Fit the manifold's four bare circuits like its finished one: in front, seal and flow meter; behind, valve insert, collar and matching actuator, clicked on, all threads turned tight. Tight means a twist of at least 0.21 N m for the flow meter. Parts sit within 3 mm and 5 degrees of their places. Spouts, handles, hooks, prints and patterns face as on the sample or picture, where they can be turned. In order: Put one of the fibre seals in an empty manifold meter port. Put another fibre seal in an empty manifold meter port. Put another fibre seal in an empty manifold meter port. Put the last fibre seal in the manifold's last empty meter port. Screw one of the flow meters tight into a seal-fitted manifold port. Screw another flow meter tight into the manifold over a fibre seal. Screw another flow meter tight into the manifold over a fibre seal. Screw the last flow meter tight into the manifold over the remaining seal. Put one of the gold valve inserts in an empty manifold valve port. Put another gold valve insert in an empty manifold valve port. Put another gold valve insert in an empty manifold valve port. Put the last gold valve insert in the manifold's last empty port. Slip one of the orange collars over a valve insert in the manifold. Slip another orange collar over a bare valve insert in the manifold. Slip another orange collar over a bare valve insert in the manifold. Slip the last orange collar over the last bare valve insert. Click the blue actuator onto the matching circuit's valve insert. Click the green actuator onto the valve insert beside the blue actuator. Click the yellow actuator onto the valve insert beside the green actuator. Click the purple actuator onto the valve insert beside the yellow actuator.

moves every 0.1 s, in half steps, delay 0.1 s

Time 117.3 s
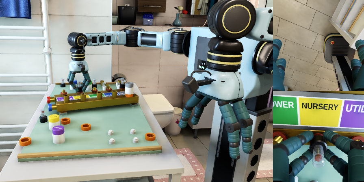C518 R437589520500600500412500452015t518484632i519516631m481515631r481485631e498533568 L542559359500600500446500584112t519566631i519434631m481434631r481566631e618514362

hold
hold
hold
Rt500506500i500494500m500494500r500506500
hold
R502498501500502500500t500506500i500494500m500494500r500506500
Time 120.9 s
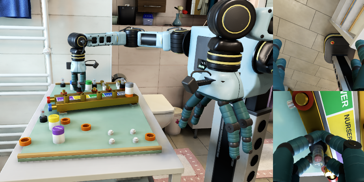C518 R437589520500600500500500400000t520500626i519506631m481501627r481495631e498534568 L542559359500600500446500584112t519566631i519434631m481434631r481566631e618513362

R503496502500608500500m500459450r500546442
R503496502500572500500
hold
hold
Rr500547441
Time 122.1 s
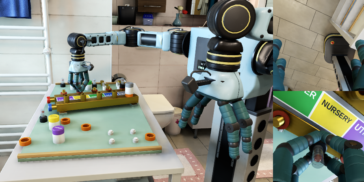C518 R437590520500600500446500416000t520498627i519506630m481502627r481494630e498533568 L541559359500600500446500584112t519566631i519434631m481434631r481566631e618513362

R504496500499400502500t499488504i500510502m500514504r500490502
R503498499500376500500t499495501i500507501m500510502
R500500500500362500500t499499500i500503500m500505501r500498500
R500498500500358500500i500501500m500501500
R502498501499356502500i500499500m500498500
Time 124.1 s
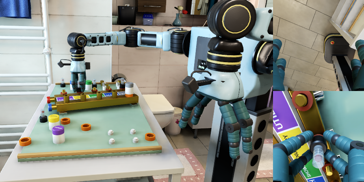C518 R437589520500600500482500598015t518485631i519515631m481515631r481485631e498534568 L542559359500600500446500584112t519566631i519434631m481434631r481566631e618514362

R503498499499356502500e498494499 Le497500501
R502498501500356500500
R502498501500356500500
R502500501500356500500
R503500499500356500500
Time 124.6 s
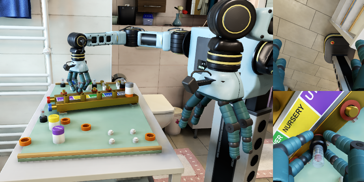C518 R437589520500600500406500534015t518485631i519515631m481515631r481485631e498533568 L542559359500600500446500584112t519566631i519434631m481434631r481566631e618514362

R503498502500366500500
R502498501500382500500
R502498501500412500500
R503500499500448500500
hold
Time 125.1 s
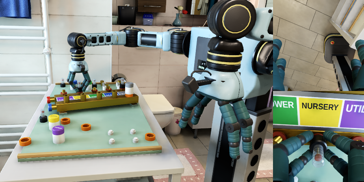C518 R437589520500600500412500452015t518485631i519515631m481515631r481485631e498533568 L542558359500600500446500584112t519566631i519434631m481434631r481566631e618514362

R503498499499492502500
R502498501
hold
hold
Rt500505500i500495500m500495500r500504501
hold
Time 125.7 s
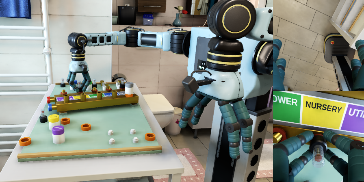C518 R437589520500600500416500446015t518485631i519515631m481515631r481485631e498534568 L542558359500600500446500584112t519566631i519434631m481434631r481566631e618514362

Rt500505500i500495500m500495500r500504500
R503498502500504500500t500505500i500495500m500495500r500505500
R502498501500522500500t501500500i500495500m500495500r500506500
R502498501500548500500t500499500i500497500m500499500
R502498501500584500500t500503499i500498499m500497499r500502499
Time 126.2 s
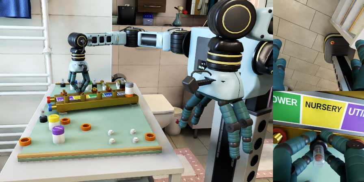C518 R437589520500600500414500449004t519490632i519510632m481510632r481490631e498534568 L542558359500600500446500584112t519566631i519434631m481434631r481566631e618514362

R503498499500614500500t500520491i500475485m500474485r500525485
R503498499500632500500t500534477i500458462m500456462r500541462e495496497
R503498499500640500500t500538467i500453443m500453443r500546444
R503496499500642500500i500456445m500456445r500543446
R503496499500644500500t498534469
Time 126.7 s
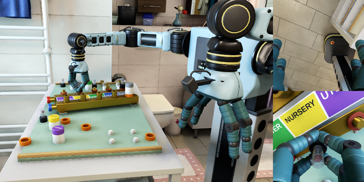C518 R437589521500600500403500524000t520497629i519503629m481503629r481498629e498533568 L541558359500600500446500584112t519566631i519434631m481434631r481566631e618514362

R503496499500644500500t497531473
R503496499500644500500i500455444r500543447
R503496499500644500500
R503496499500644500500e497496498
R503496499500644500500i500454443
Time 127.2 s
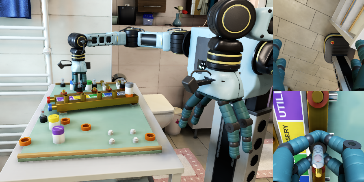C518 R437589521500600500471500596000t521500626i519504630m481503629r481498629e498534568 L542558359500600500446500584112t519566631i519434631m481434631r481566631e618514362

R503496499500644500500
R502498501500646500500
R502498501500646500500i500454442
R500498500500644500500
R500498500500644500500
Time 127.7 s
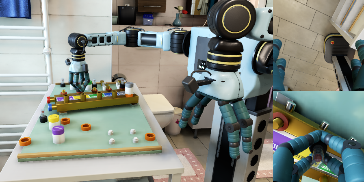C518 R438589520500600500568500573000t521500626i519505631m481503629r481498629e498534568 L542558359500600500446500584112t519566631i519434631m481434631r481566631e618514362

R502498501500644500500e495496497
R502498501500644500500
R502498501498644499500
R502498501498644499500
R502498501500644500500i500453441
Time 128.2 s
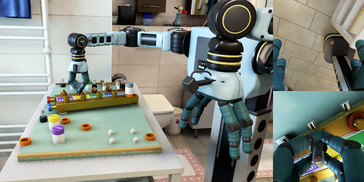C518 R437590520500600500598500478000t521500626i519505631m481504629r481498628e498533568 L542559359500600500446500584112t519566631i519434631m481434631r481566631e618514362

R502498501500644500500
R503496502500644500500
R503496502500644500500m500455444
R503498502500646500500t497528477i500454447m500456450r500540455e497496498
R503498502500642500500t497530473i500453440m500454442r500542448
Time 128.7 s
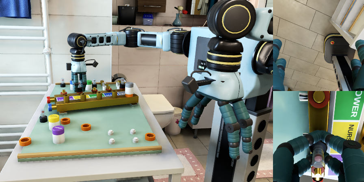C518 R437590520500600500531500405000t521500626i519506631m481505630r481499628e498534568 L542559359500600500446500584112t519566631i519434631m481434631r481566631e618514362

R503496499499628502500r500539452
R503496499499608502500r500538453
R502496497501574503500
Rt498531474i500454441
R499496497501518503500
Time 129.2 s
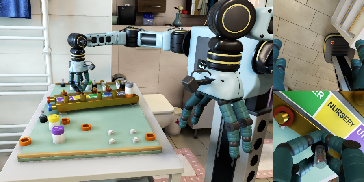C518 R438590521501600500450500414000t520499626i519505631m481507631r481503626e498533568 L542558359500600500446500584112t519566631i519434631m481434631r481566631e618514362

hold
hold
hold
Rr500538454
R499498497501496503500t499522484i500459458m500457458r500530469
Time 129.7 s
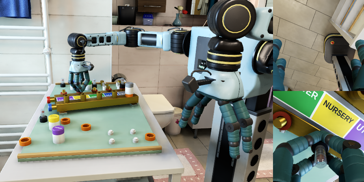C518 R438590521501600500443500418000t520499626i519505631m481507631r481503626e498534568 L542558359500600500446500584112t519566631i519434631m481434631r481566631e618514362

R499498497501486503500t499499499i500486487m500483487r500504495
R499498497501470503500t499479505i500515499m500513499r500477505
R499498497501448503500t499476506i500520500m500517500r500473506
R499496497501430503500i500520501
R504498500502418501500i500516501r500478504
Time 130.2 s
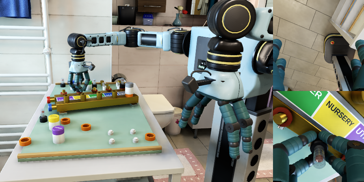C518 R437590520500600500456500410012t519484629i519513630m481515630r481492627e498534568 L542559359500600500446500584112t519566631i519434631m481434631r481566631e618513362

R504498500500416500500i500506500r500491501
R504498500500424500500i500501500r500497500
R502498501500440500500r500501500
R498498499500462500500
R496498500
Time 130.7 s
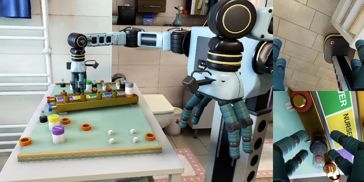C518 R437589520500600500509500400035t519475631i519526631m481525631r481474631e498534568 L542558359500600500446500584112t519566631i519434631m481434631r481566631e618514362

R489498498
R483498497
R480498495e487494483
R481498496
R488496497
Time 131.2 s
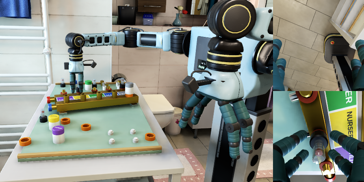C518 R435589520501600500517500401034t519475631i519526631m481525631r481475631e496534566 L542559359500600500446500584112t519566631i519434631m481434631r481566631e618514362

hold
R500498500
hold
hold
Rt499506500i500490501m500494500r500505500
hold
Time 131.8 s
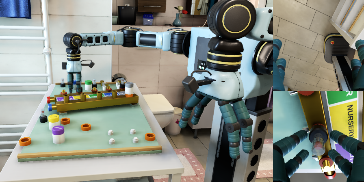C518 R433589520500600500517500401034t519475631i519525631m481525631r481475631e495533564 L542558359500600500446500584112t519566631i519434631m481434631r481566631e618514362

Rt500506500i500495500r500505500
Rm500495500r500505500
Rt500501499m500496500r500505500
Rt500508497i500486496m500489496r500510497
R502498501499510502500t500521491i500467484m500472485r500528486
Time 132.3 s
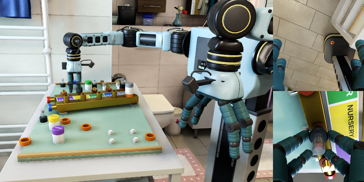C518 R433589520500600500517500401024t519480631i519521631m481517631r481482631e495533564 L542558359500600500446500584112t519566631i519434631m481434631r481566631e618514362

R502498504499522502500t500531483i500455469m500460471r500539472
R501498505499532502500t500530484i500457471m500470478r500530478
R502498508500540500500t500527487i500460475m500478485r500523485
R502498508500544500500t501525488i500462477m500480487r500521487
R502498508500546500500t502524489i500463479m500481488r500519488
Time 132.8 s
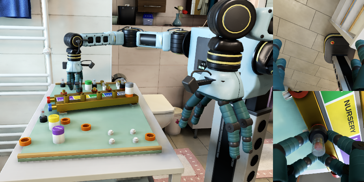C518 R433589520500600500499500400020t517482630i519518631m481504626r481494626e496533565 L542558359500600500446500584112t519566631i519434631m481434631r481566631e618514362

R502498508500548500500i500464479
R507498509500548500500t502523490i500465480m500482489r500518489
R510496506500546500500t501522491i500466481m500483490
R511496504500546500500t501520491i499467482m500484490r500517490
R511496504500542500500t502519492i499468483m500485491r500515491
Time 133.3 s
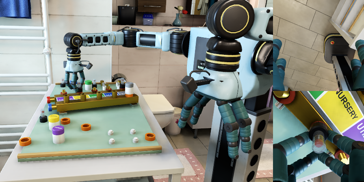C518 R432590522499600500467499405019t517483630i519518631m481504626r481494626e496533566 L541558359500600500446500584112t519566631i519434631m481434631r481566631e618514362

R512496503500538500500t502518492i499469484m500486492r500514492
R512496500501526498500i499470484
R510496499501516498500t502518493i499470485m500487493r500513493
Ri499470485
R508498498i499469484m500486492r500514492
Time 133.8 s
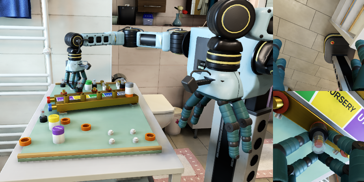C518 R433589523500600500449500414020t517482630i519518631m481505626r481494626e497533567 L542558359500600500446500584112t519566631i519434631m481434631r481566631e618514362

Ri498469484m500487492
Ri498470485m500487493r500513493
Rt502518493i498470485
R507498497500500500500t501509497i499484494m500494497r500506497
Rt499500500i500499500m500500499r500501500
Rt500498500i500502500m500502500r500498500
R505498499t500496500i500504500m500504500r500496500
R504498498500492500500t501493500i500506499m500511502r500489501
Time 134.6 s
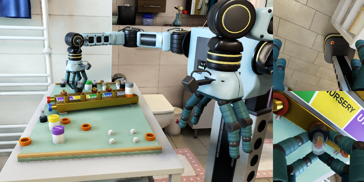C518 R433589523500600500448500414025t517480631i519521632m481507626r481492627e497533567 L542558359500600500446500584112t519566631i519434631m481434631r481566631e618514362

R501498498500478500500t501493500m500514503r500487503
R499498495500454500500t501497500m500514503r500488503
R497498489500422500500t501500500i500501500m500510503r500491503
R499498486500410500500m500506502r500494502
R501500487502420501500m500504501
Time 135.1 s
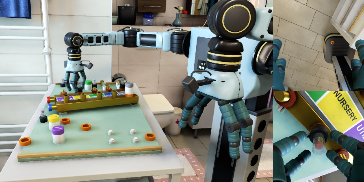C518 R433589522500600500476500403035t518474631i519526631m481522630r481478630e496534566 L542558359500600500446500584112t519566631i519434631m481434631r481566631e618514362

R502498489502444501500m500502501
R503498495
Rr500499500
hold
hold
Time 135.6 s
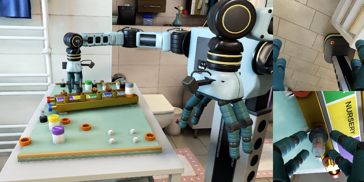C518 R433589520500600501508501400035t518475631i519526631m481525631r481475631e495534565 L542558359500600500446500584112t519566631i519434631m481434631r481566631e618514362

hold
Rt500510500i500495500m500495500r500505500
hold
Rt500504500i500495500m500495500r500505500
Rt500499500i500495500m500495500r500505500
Rt500501500i500499500m500497500r500503500
R502498501500502500500t500517493i500477490m500477490r500522490
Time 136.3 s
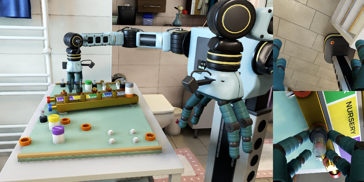C518 R433589520500600501507501400026t518480631i519522631m481520631r481480631e495534565 L542558359500600500446500584112t519566631i519434631m481434631r481566631e618514362

R501498503498510499500t500532483i500459474m500460474r500540474
R501498503497522501500t500537477i500452463m500457464r500544464
R501496505499534502500t501532481i500455468m500471476r500529477
R501496505500542500500t501530483i500458471m500474480r500526480
R503496507500548500500t501528485i500459473m500475482r500525482e499494502
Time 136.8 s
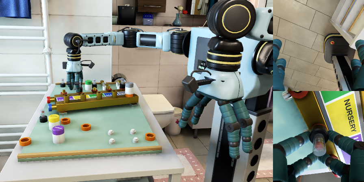C518 R433589521500600500498500400020t517483630i519519631m481504625r481495625e496534565 L542558359500600500446500584112t519566631i519434631m481434631r481566631e618514362

R505496508500548500500t501527486i500460475m500476484r500524484
R509496505500548500500i500462476m500477484r500523484
R510496506500548500500t501526487i500463477
R510496503500546500500i500463478m500478485r500522485
R511496502500540500500t502525487
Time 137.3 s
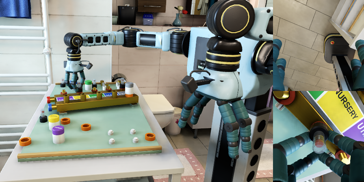C518 R432590523500600500466500406019t517483630i519518630m481505626r481495626e496533566 L541558359500600500446500584112t519566631i519434631m481434631r481566631e618514362

R510496499500528500500t502525488i499464479m500479486r500521486
Ri499464479
Ri499464479
hold
hold
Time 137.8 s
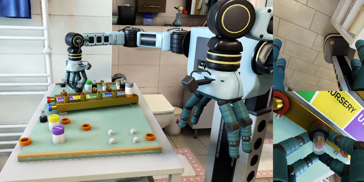C518 R433589523499600500450499414019t517483630i519519630m481505626r481495626e497533567 L541558359500600500446500584112t519566631i519434631m481434631r481566631e618514362

Rt501513495i499480492m500489494r500511494
Rt500499500i500499500m500499500r500499500
R504496498500500500500t500498500i500502500m500502500r500498500
R504498498500498500500t500496500i500504500m500504500r500496500
R502498497500486500500t501495500i500506500m500511502r500490502
R500500496500470500500t501494500m500514503r500487503
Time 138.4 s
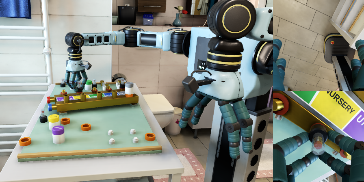C518 R433589523499600500450499413027t517479630i519522631m481508626r481491626e497533567 L542558359500600500446500584112t519566631i519434631m481434631r481566631e618514362

R498500492500440500500t501496501i500503500m500514504r500487504
R498498487500416500500t501499501m500510503r500490503
R501498487500416500500m500506502
R502498489502432501500m500504501r500496501
R501498494502458501500
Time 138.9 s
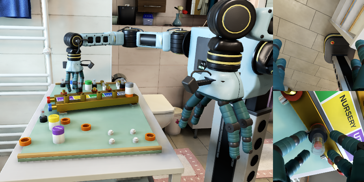C518 R433589521500600499494499400034t518475631i519525631m481523631r481477630e496534565 L542559359500600500446500584112t519566631i519434631m481434631r481566631e618514362

hold
R503498499
hold
hold
Rt500505500i500495500m500495500r500504500
Ri500490500
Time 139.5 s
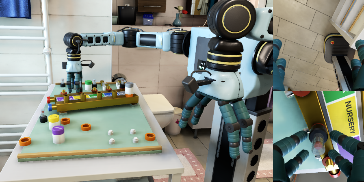C518 R433589520500600500507500400034t518475631i519525631m481525631r481475631e495534565 L542558359500600500446500584112t519566631i519434631m481434631r481566631e618514362

Rt500505500i500496500m500495500r500504500
Rt500505500i500496500m500495500r500504500
Rt500501500i500501500m500495500r500504500
R502498501500502500500r500504500
R502498501498512499500t500509497i500488496m500489496r500510497
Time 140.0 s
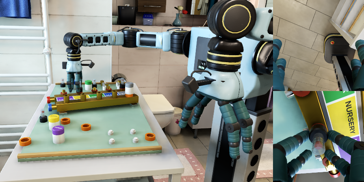C518 R433589520500600500507500400025t518480632i519521631m481517631r481481631e495534565 L542558359500600500446500584112t519566631i519434631m481434631r481566631e618514362

R502498504498522499500t500525488i500465482m500469482r500531483
R503498507500534500500t500536478i500452464m500457465r500544466
R503498507500542500500t501533480i500454467m500467473r500534473
R505498508500546500500t501529484i500457472m500474481r500527481
R508496507500546500500t501527486i500460474m500476483r500525482
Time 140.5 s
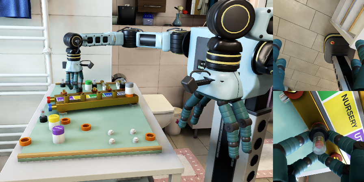C518 R432590521500600500488500401019t518483630i519518630m481504625r481494626e496534565 L541558359500600500446500584112t519566631i519434631m481434631r481566631e618514362

R510496506500548500500t501526487i500461476m500477484r500524484
R511496504500548500500r500523484
R512496503501544498500t502525488i500462477m500478485r500523485e499494502
R512496503501538498500t502524488i500463477r500522485
R510496499500528500500i500463478m500479486r500522486
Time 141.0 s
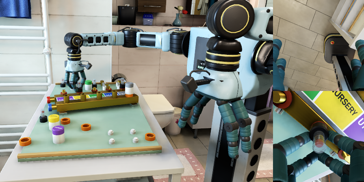C518 R432589523500600500457499410019t517483630i519519630m481504625r481494626e497534566 L541558359500600500446500584112t519566631i519434631m481434631r481566631e618514362

R507496500500516500500
Rr500521486
hold
Rt501524488i499463478
hold
Rt501513496i500480492m500489494r500511494
Rt501500500i500501500m500501500r500501500
Rt500498500i500502500m500502500r500498500
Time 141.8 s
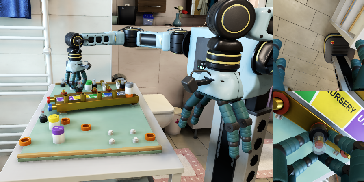C518 R433589523500600500450500414020t517482630i519519631m481504626r481494626e497533567 L541558359500600500446500584112t519566631i519434631m481434631r481566631e618514362

R504498498500500500500t500496500i500504500m500504500r500496500
R502498497500492500500t500494500i500505500m500511502r500490502
R500498496500480500500t501493500i500505500m500514503r500487503
R500498493500456500500t501496500i500502500m500514504r500487503
R499498490500426500500m500510503r500491502
